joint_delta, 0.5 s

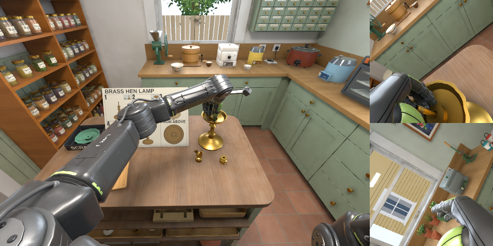R joints 55 -1 -6 139 -63 -100 90, 408 -360 1356, 93 -36 10, -34 -93 -12, 96, tips 15 -12 123, 21 106 124, 4 106 125, -13 107 122, -28 104 102. L joints 83 21 -73 62 43 -84 65, 682 181 1031, 0 0 -100, -89 -45 0, 26, tips 15 -26 124, 21 -68 126, 4 -66 125, -12 -60 122, -27 -62 109. Torso joints 457. Base. Head 27 38. Camera 101 40 1439, 70 36 -61, 45 -89 0

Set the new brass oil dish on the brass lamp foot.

R500500500499500500501500 L500499500498500500499523t500513500i500489500m500488500r500486500l500484501 B500500500 E500501
